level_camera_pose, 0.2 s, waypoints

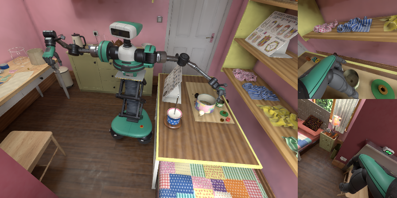R -647 500 940, 17 99 -3, -9 -1 -100, 39, tips 15 10 125, 15 83 126, 6 44 74, -10 40 66, -21 39 59. L 717 827 1027, 24 92 -32, -80 0 -59, 68, tips 15 10 124, 15 -103 124, 6 -44 74, -10 -40 66, -21 -39 60. Base. Camera 1705, 2 64 77, 100 -3 0
R338625485517599497491499400039t500500500i500500500m500500500r500500500l500500500 L679707507524592468420500441068t500500500i500500500m500500500r500500500l500500500 B500500500

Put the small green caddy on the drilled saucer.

R338625485516599497491499400039i500501500l501500500 L679716507524592468420500440062t500498501i500502501m500501500r501500500l501500500
